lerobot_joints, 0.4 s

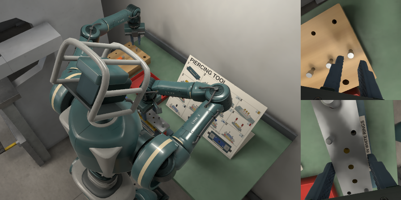R joints 101 5 -106 113 -86 72 23, 295 45 95, 0 0 -100, -99 11 0, 56. L joints 96 38 -113 40 -72 81 -136, 605 422 116, 1 0 -100, 69 -72 1, 26. Torso joints 419. Base. Camera -225 -448 1160, 44 41 -80, 66 -75 -2
{"right_j1.pos": 100.8, "right_j2.pos": 4.5, "right_j3.pos": -106.4, "right_j4.pos": 113.2, "right_j5.pos": -86.1, "right_j6.pos": 71.6, "right_j7.pos": 22.9, "right_grip.pos": 51, "left_j1.pos": 96.1, "left_j2.pos": 37.8, "left_j3.pos": -113.2, "left_j4.pos": 40.5, "left_j5.pos": -71.9, "left_j6.pos": 80.8, "left_j7.pos": -136.0, "left_grip.pos": 23, "t1.pos": 419.0, "forward.pos": 0.0, "left.pos": 0.0, "turn_left.pos": 0.0}

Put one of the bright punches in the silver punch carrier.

{"right_j1.pos": 101.1, "right_j2.pos": 4.7, "right_j3.pos": -106.0, "right_j4.pos": 113.4, "right_j5.pos": -85.4, "right_j6.pos": 71.9, "right_j7.pos": 22.8, "right_grip.pos": 60, "left_j1.pos": 95.6, "left_j2.pos": 37.7, "left_j3.pos": -113.1, "left_j4.pos": 40.3, "left_j5.pos": -71.9, "left_j6.pos": 80.3, "left_j7.pos": -136.1, "left_grip.pos": 23, "t1.pos": 418.8, "forward.pos": 0.0, "left.pos": 0.2, "turn_left.pos": 0.0}
